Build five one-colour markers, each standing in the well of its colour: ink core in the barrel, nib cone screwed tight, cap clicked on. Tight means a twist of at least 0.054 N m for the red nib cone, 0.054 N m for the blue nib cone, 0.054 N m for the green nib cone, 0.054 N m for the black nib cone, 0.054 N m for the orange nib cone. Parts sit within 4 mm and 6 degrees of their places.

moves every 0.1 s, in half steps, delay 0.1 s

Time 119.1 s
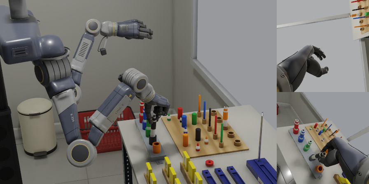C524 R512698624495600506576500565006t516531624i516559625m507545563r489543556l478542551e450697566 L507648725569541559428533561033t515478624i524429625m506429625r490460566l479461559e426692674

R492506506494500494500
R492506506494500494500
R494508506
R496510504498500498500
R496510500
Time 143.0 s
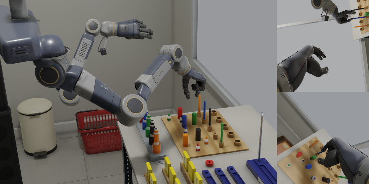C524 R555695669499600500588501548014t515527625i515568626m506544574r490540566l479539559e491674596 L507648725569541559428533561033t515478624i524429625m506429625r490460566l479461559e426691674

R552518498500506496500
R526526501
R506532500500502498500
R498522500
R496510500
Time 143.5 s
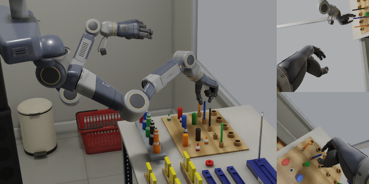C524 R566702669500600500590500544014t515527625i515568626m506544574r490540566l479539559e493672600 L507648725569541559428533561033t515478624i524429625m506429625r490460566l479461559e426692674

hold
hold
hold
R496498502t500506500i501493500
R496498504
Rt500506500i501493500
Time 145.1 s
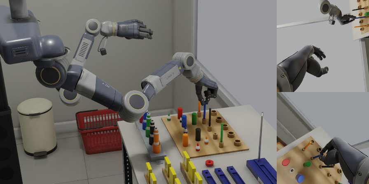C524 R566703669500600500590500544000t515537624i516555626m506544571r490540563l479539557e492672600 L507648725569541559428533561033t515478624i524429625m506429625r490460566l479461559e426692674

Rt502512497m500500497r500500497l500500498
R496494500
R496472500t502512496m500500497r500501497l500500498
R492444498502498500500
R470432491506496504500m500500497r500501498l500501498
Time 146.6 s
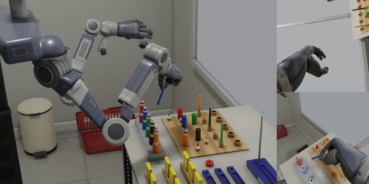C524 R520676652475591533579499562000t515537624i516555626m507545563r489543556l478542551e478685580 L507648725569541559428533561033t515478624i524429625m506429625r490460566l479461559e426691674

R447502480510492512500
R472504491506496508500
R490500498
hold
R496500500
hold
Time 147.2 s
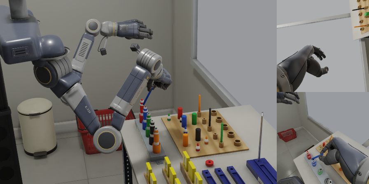C524 R511676648467587538576500565000t515537624i516555626m507545563r489543556l478542551e470691578 L507648725569541559428533561033t515478624i524429625m506429625r490460566l479461559e426692674

R496498502
R496498502
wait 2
R498502500502502498500
R500506498504504498500
R502506496504504498500
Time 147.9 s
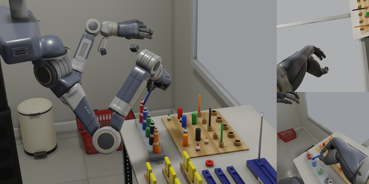C524 R511677648468586539576499565000t515537624i516555626m507545563r489543556l478542551e470692578 L507648725569541559428533561033t515478624i524429625m506429625r490460566l479461559e426692674

R504504494
R502504494
R502502496498500498500
R498500500494500494500
R492496506492500492500
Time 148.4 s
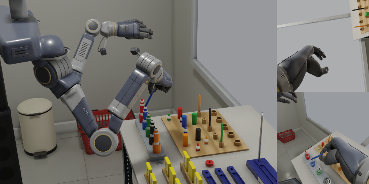C524 R512678647470587540577497564000t515537624i516555626m507545563r489543556l478542551e468693578 L507648725569541559428533561033t515478624i524429625m506429625r490460566l479461559e426692674

R488494510492498492500
R488494510490498490500
R488494510490500490500
R488494510492500492500
R488494510492500492500
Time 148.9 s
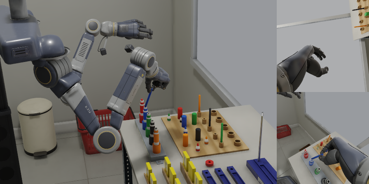C524 R510677649477592531576497564000t515537624i516555626m507545563r489543556l478542551e470691578 L507648725569541559428533561033t515478624i524429625m506429625r490460566l479461559e426692674

R488496512490500490500
R488496512490500490500
R488496510490500492500
R488496510490500492500
R488498510492500490500e512486498
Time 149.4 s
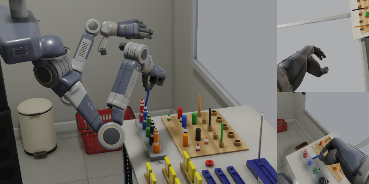C524 R508677651485596522576497565000t515537624i516555626m507545563r489543556l478542551e474689579 L507648725569541559428533561033t515478624i524429625m506429625r490460566l479461559e426692674

R488498510492500490500
R488498510492500492500
R488498510492498492500
R492500506494500494500
hold
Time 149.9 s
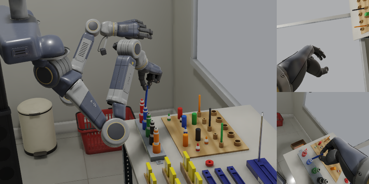C524 R506677654493599515575496566000t515537624i516555626m507545563r489543556l478542551e477686579 L507648725569541559428533561033t515478624i524429625m506429625r490460566l479461559e426692674

hold
R486502512488498490500
R477510525477498483500
R481526521484500486500
R490542508494500494500
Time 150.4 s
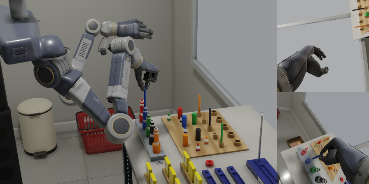C524 R504679656501600504575497566000t515537624i516555626m507545563r489543556l478542551e480683581 L507648725569541559428533561033t515478624i524429625m506429625r490460566l479461559e426692674

R498556500
R498564498
R496560498e450538485
R496548500
R498528502
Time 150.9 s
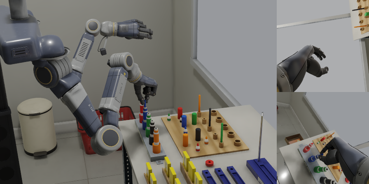C524 R503695656502600503575497566000t515537624i516555626m507545563r489543556l478542551e469693579 L507648725569541559428533561033t515478624i524429625m506429625r490460566l479461559e426692674

hold
hold
hold
Rt500506498i501494498
R498498500500502500500t499500500i500499500
R498498500500504500500t500499500i500502500
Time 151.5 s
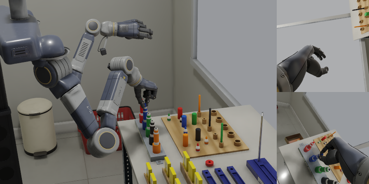C524 R503697656502600503575497566000t515537624i516555626m507545563r489543556l478542551e466695579 L507648725569541559428533561033t515478624i524429625m506429625r490460566l479461559e426692674

R498496500t501498500i500503500
R508484496500502500500t501497500i500504500
R524472487500504500500t500492500i499508500m500500502r500499502l500500501
R551476474498506500500i499509500m500497504r501496503l501498505
R577486464498508500500m500500505r500499505l500499503
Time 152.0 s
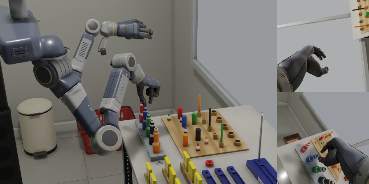C524 R508693654502600503577497563008t515530624i516562626m507545564r490542557l478542552e469693579 L507648725569541559428533561033t515478624i524429625m506429625r490460566l479461559e426692674

R589494455500508500500m500498505r500499503l501498505
R593500453500508500500m500500507r500501505l501499504e511478482
R593502455498510500500e518474483
R593504455498510500500e520474489
R593504455500510500500m499501502r500500502l500500501
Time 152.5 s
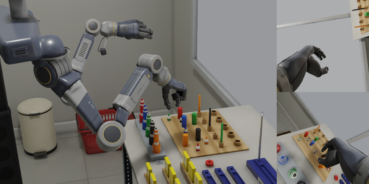C524 R534693642501600501582499557013t515527624i515567626m507543573r490541564l479539558e474686574 L507648725569541559428533561033t515478624i524429625m506429625r490460566l479461559e426692674

R593504455500510500500
R591506455498508498500
R591506457498508498500r500499501
R591508457498510500500
R589510457498510500500
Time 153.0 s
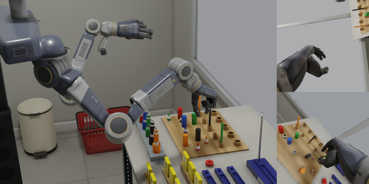C524 R560695629499600500587500549013t515527624i515567626m506544574r490541566l478539559e480679574 L507648725569541559428533561033t515478624i524429625m506429625r490460566l479461559e426692674

R573512466500508498500e526468509
R551516476500506498500
R526526487
R506532498
R496522502
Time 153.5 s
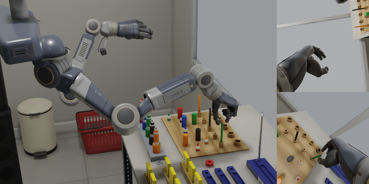C524 R576701621499600500590501545013t515527624i515567626m506544574r490540566l478539559e486672577 L507648725569541559428533561033t515478624i524429625m506429625r490460566l479461559e426692674

R496508502
hold
R496500500
hold
hold
R496496500500500498500t500505500i500494500
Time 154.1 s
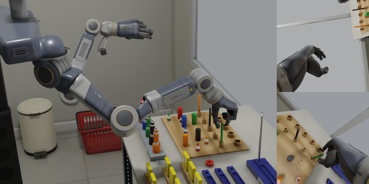C524 R575703621499600500590501544013t515527624i515567626m506544574r490540566l478539559e485674577 L507648725569541559428533561033t515478624i524429625m506429625r490460566l479461559e426692674

R496496498i500493500
Rt500505500i500492500
Rt500505500i501492500
Rt500505500i501492500
Rt500505500i501492499
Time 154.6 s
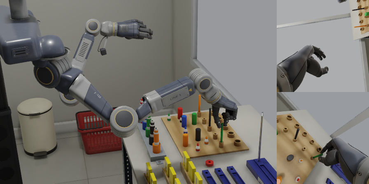C524 R575703621500600500590500544002t515534625i516557626m506544574r490540566l478539559e485675577 L507648725569541559428533561033t515478624i524429625m506429625r490460566l479461559e426692674

Rt500503500
Rt501505498i501493498m500500499
Rt501510496i502490496m501500497r500500497l501500498
Rt501513495i502487495
Rm500500497r500500497l501500497
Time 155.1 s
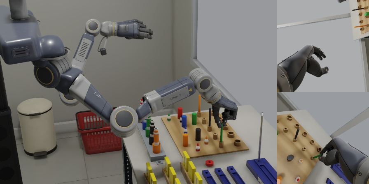C524 R575703621500600500590500544000t515535624i516553626m506544572r490540564l479539558e485675577 L507648725569541559428533561033t515478624i524429625m506429625r490460566l479461559e426692674

Rt502512496m500500497r500500497
Rm500500497r500500497l501500498
Rm500500497r500500497l500500498
R496494500
R496474500m500500497r500501497l500500498
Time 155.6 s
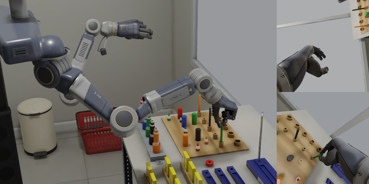C524 R575703621500600500590500544000t515536624i516554626m506544568r490540560l479539554e485675577 L507648725569541559428533561033t515478624i524429625m506429625r490460566l479461559e426692674

R494454502
R478452505504498502500m500500497l500501498
R460456507508496504500m500500497r499501498
R436460512514494508500
R416460514518490511500e475516477
